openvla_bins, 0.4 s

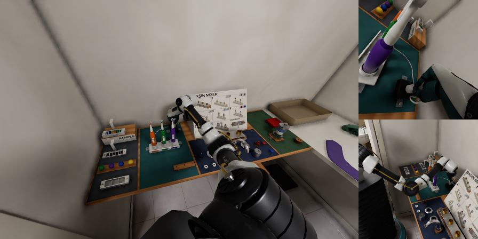R -40 18 835, 1 62 79, -99 -7 7, 0, tips 15 38 124, 16 54 126, 6 44 75, -10 40 66, -21 39 60. Base. Head -44 39. Camera 636, 1 -77 -64

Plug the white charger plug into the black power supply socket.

128 136 134 128 128 128 0 128 129 128 128 128 128 128 128 128 128 128 128 128 128 128 128 128 128 128 128
